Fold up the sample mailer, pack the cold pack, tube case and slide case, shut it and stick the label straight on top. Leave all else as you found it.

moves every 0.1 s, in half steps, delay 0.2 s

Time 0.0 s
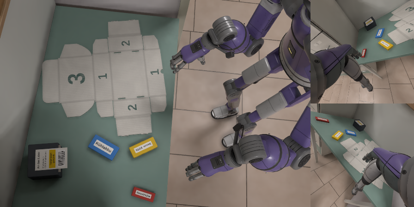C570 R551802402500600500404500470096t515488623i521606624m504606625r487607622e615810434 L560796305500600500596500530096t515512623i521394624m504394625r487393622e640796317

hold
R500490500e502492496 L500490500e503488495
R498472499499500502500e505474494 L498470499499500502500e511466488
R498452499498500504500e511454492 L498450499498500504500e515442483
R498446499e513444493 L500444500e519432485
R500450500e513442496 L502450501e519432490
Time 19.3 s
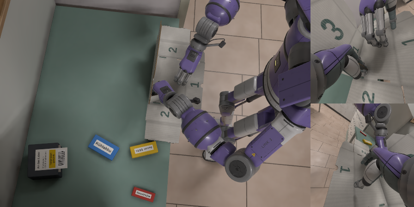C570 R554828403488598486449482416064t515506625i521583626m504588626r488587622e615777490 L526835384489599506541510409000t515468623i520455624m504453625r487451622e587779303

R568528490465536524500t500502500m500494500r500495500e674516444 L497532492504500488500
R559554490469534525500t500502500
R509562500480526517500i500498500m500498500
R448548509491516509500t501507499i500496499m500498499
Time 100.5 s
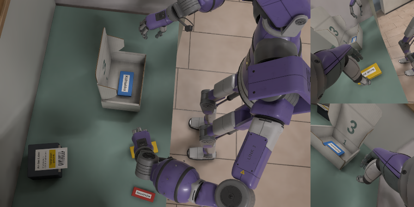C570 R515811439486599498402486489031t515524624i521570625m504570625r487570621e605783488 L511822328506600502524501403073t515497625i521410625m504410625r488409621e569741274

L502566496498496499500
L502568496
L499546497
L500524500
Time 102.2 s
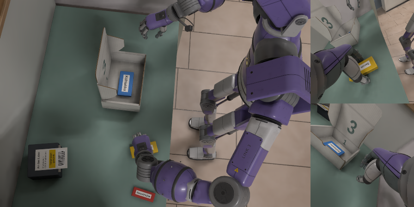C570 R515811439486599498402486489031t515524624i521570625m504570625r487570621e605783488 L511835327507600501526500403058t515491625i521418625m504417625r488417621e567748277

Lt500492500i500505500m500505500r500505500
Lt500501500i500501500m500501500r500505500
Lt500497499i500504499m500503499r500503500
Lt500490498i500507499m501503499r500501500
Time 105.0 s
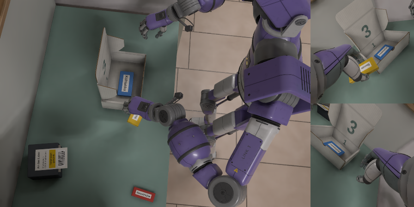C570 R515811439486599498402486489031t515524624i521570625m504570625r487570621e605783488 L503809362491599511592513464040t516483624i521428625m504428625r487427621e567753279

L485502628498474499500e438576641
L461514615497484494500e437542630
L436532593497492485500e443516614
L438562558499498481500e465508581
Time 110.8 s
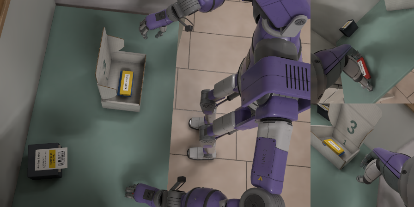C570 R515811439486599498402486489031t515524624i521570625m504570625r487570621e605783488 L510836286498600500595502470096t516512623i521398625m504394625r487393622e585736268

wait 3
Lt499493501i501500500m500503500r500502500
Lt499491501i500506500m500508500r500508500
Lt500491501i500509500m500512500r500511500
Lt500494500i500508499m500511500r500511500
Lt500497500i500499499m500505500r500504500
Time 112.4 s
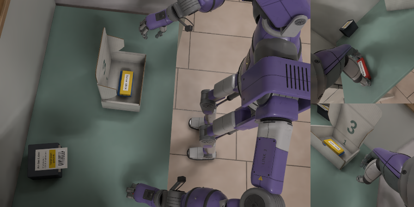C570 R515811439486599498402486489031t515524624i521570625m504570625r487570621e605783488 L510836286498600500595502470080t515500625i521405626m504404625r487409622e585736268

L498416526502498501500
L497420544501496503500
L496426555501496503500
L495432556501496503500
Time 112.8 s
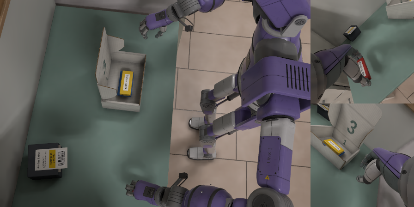C570 R515811439486599498402486489031t515524624i521570625m504570625r487570621e605783488 L510822288497600500595503470080t515500624i521405626m504404625r487410622e587725266

L498458535
L500484513
hold
hold
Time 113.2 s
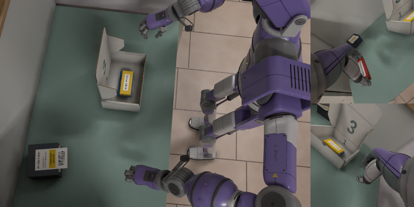C570 R515811440486599498402486489031t515524624i521570625m504570625r487570621e605783488 L509809298495600500596504472080t515500624i521405626m504404625r487410622e589718266

L496502555501496503500
L494502612502494505500
L489500638503492508500
L488500640503492508500
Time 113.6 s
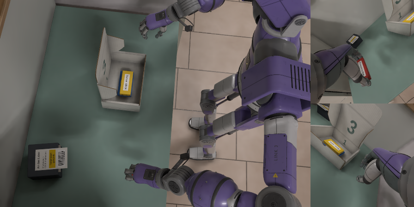C570 R515811439486599498402486489031t515524624i521570625m504570625r487570621e605783488 L509809302495600501596505474080t515500624i521405626m504404625r487410622e588720266

L489500638503492508500
L490500637503492508500
L489498634501492507500
L490500637501492507500
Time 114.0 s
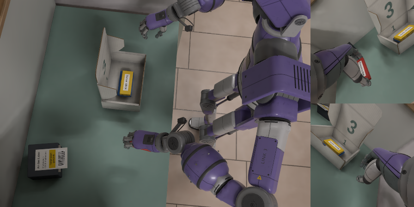C570 R515811439486599498402486489031t515524624i521570625m504570625r487570621e605783488 L506809331490599502597511479080t515500624i521405626m504404625r487410622e580739269

L498500634502492505500t502486501i499509501
L504502635501492503500
L501502636500494500500
L490502632498496499500
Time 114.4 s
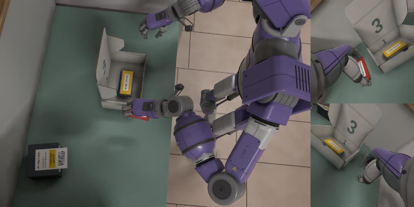C570 R515811439486599498402486489031t515524624i521570625m504570625r487570621e605783488 L504809360484599503598516486080t515500624i521405626m504404625r487410622e568765286

L467508625499496497500e442540630
L445522614499498493500t499486501m501506500
L446562573499500484500
L460596533499500477500
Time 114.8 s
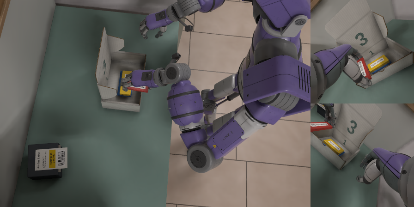C570 R515811439486599498402486489031t515524624i521570625m504570625r487570621e605783488 L501810387485599501598515490080t516500625i521405626m504405625r487410622e556780313

L478582507499500484500
L495552497
L504550493t504480502i500505500m500502500
Lr500501500
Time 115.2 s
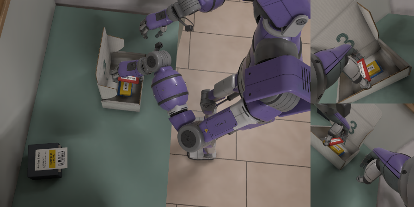C570 R515811439486599498402486489031t515524624i521570625m504570625r487570621e605783488 L492820398498600501599502490082t511505624i521409626m504408626r487410622e550781327

hold
Li500504500
hold
Rt500499500i500502500m500501500r500502500 Lt505478502
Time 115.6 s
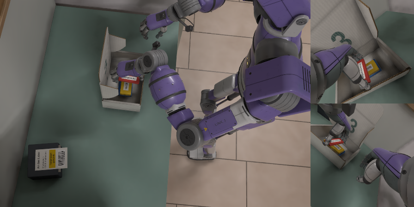C570 R516812439486599498402486489031t515524624i521570625m504570625r487570621e605783488 L492821399503600500599497489082t510507623i521411626m504409626r487410622e549780328

R489498499496502498500t500493500i500507500m500507500r500507500 Lt502489502i500501500
R479496493490504497500t500488500i500512500m500512500r500512500 L501542489t500499500i500499500m500499500
R472494490487506495500t500483500i500516500m500516500r500515500 L501544489t500501500r500499500
R470494489485508494500t500482500i500517500m500518500r500517500 L499540488t501498501i500497500m500497500r500498500
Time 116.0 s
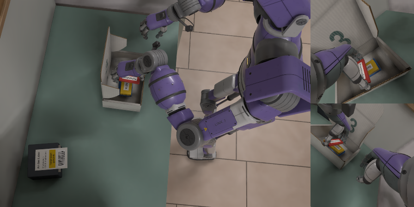C570 R515811439487599498402486489035t515522624i521572625m504572625r487573621e604783488 L492822399504600500599496489083t510508623i521411626m504409626r487411622e549780328

R470494489484508496500t500482500i500517500m500518500r500518500 Lt503494503i500497500m500497500r500497500
R472494488484508496500t500484500i500514500m500518500r500517500 L497504496t503502500i500489500m500490500r500489500
R474496489484508496500t500487499i500510500m500513500r501510500 L505468498503500508500t504501500i500490500m500490500e498490487
R474498489484508496500i500505500r501507500 L508424497502500510500t505500501i500492499r500491500e488482485
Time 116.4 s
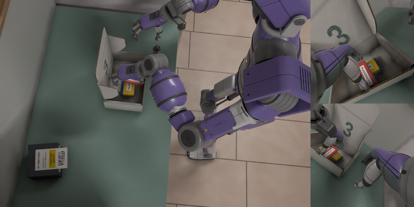C570 R509810437490599488401489496077t515501624i521593625m504593625r487593622e599786484 L492827397500600499599499490088t509511623i521409626m504407626r487409622e551782327

R474498489485508494500i500504499r500504500 L511394497501500519500t504499500e487482482
R476500490485508494500 L515388497503500529500t502498501e494488481
R476498490484508496500 L513386496504500536500e493488483
R474498489484508496500 L507386495504500536500t500498501e488484489
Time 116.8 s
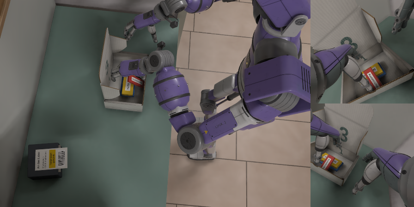C570 R504809434492597477400492503096t515489623i521604625m504606625r488606622e595787481 L493814397492600501599508490096t514512623i521399626m504397626r487398622e550780324

R474500489485508494500 L497390496504500536500i500498499e480482494
R475502487485508494500 L487390500503500538500e478478500
R476510485485508494500 L474396502504500536500e473474504
R477516484486508497500 L456404506503500533500e469470507
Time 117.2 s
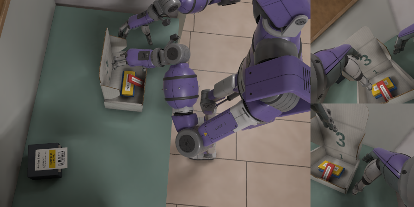C570 R499809431494594466400497509096t515488623i521603625m504606625r487607622e590788477 L494789396466594504593535491096t515509624i521400626m504397626r487397622e547777321

R483528485490506497500 L433440508501500523500e473474509
R488532485 L409484511e478478511
R495526488498500499500 L422508507e486486509
R498514495498500499500 L460510504e494494503
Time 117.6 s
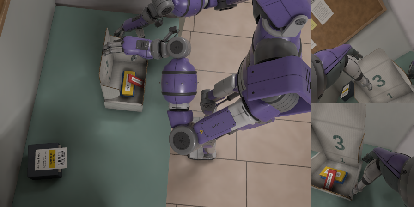C570 R494812427495590457401501514096t515488623i521603625m504606625r487607622e588790473 L484769397445583505583555491095t515509624i521402626m504397626r487397622e541771323

hold
hold
hold
hold
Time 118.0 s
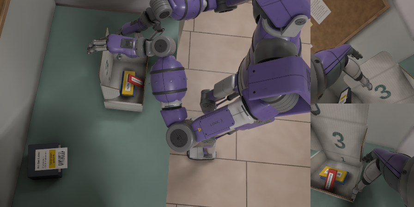C570 R493815426495590456401502514096t515488623i521603625m504606625r487607622e588791471 L474770398444583505583556491095t515509624i521402626m504397626r487397622e539769324

hold
L500504500
hold
hold
hold
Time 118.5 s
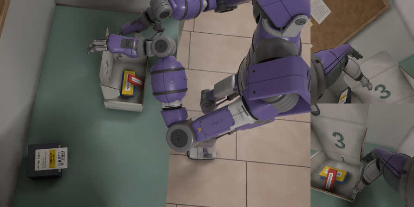C570 R493815426495590456401502514096t515488623i521603625m504606625r487607622e588791471 L474771398444583505582556491095t515509624i521402626m504397626r487397622e539769324

L552492495500498500500t500496501i500497499m500503500r500502499
L601488492498500499500t500490501i500503499m500508500r500508499
L611516490490510493500t500488500i500506499m500511500r500511500e523518478
L592550492481522484500t500490500i500506499m500511500r500512500e523510465
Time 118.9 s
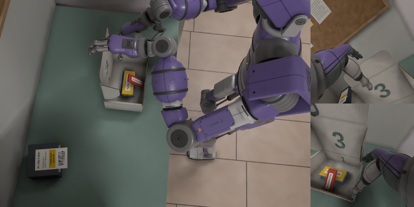C570 R493815426495590456401502514096t515488623i521603625m504606625r487607622e588791471 L477770398444583505583556492094t515508624i521402626m504397626r487398622e540770324

L567572492474532477500t500492499i500508499m500512500r500512500e518500457
L552576495468540474500t500499500i501500500m500501500r500504500
L544578498464546474500t500490500i500505500m500502500r500503500
L538574500464548479500t500499500i500502500m500502500r500502500
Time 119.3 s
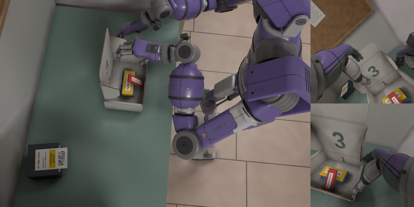C570 R493815426495590456401502514096t515488623i521603625m504606625r487607622e588791471 L497778396453588503585546474070t515495625i521409626m504411626r487412621e545772317

L525566500466550491500t500497500i500504500m500505500
L512556499469550504500t500500499i500504500m500504500
L504552500469552511500t500492500i500504500e498472470
L504552500471554512500t501477497i500512499m500506499
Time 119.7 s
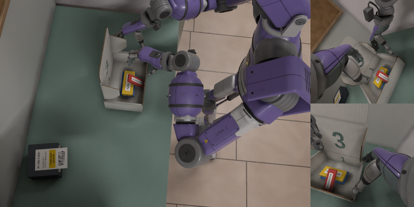C570 R493815426495590456401502514096t515488623i521603625m504606625r487607622e588791471 L505794396464593493574524437062t515491625i521413626m504415626r487416621e546769310

L503550499473552513500t500499500i500500499m500501500
L500552500473552513500t500507500i500498500
L496552500479556514500
L488552501487558516500
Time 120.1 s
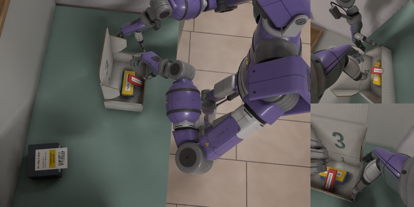C570 R493815426495590456401502514096t515488623i521603625m504606625r487607622e588791471 L506804396452587489543512410040t516476623i521422625m504419625r487416621e546764304

L487552500493556519500
L487548500495554518500
L492530498496536512500
hold
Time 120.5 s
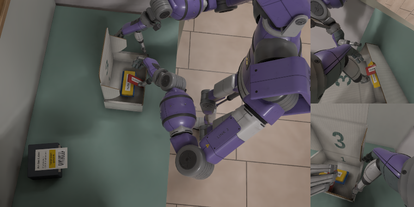C570 R493815426495590456401502514096t515488623i521603625m504606625r487607622e588791471 L504815396439579501502503400056t515489624i521417625m504417626r487416621e545760300

hold
hold
L499500502
hold
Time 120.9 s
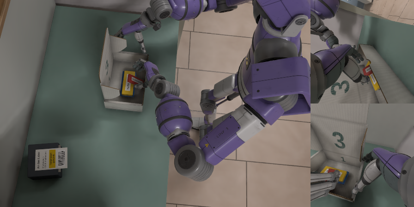C570 R493815426495590456401502514096t515488623i521603625m504606625r487607622e588791471 L502819396436576510486501401057t515489624i521417625m504417626r487416621e544757300

L495506502
L486518502501498498500
L478530502
L474532502498496499500
L481524501
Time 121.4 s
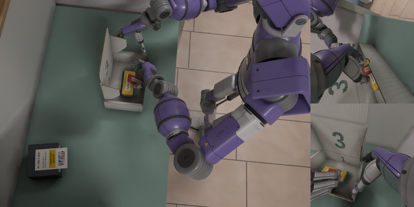C570 R493815426495590456401502514096t515488623i521603625m504606625r487607622e588791471 L500822397436577509487501401057t515489624i521417625m504417626r487416621e544758301

L490512502500498500500
hold
hold
hold
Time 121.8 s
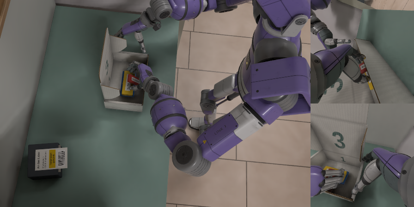C570 R493815426495590456401502514096t515488623i521603625m504606625r487607622e588791471 L497826397437577508489501401057t515489624i521417625m504417626r487416621e543760304

hold
hold
L503498499
hold
L500498500
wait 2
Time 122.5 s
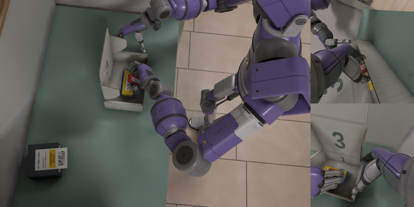C570 R493815426495590456401502514096t515488623i521603625m504606625r487607622e588791471 L497825397436577508489501401057t515489624i521417625m504417626r487416621e543760303

Lt500497500i500503500m500503500r500503500
Lt500491500i500508500m500509500r500508500
Lt500488500i500512500m500512500r500512500
Lt500489500i500512500m500513500r500512500
Lt500491500i500507500m500506500r500507500
Lt500498500i500506500m500505500r500505500
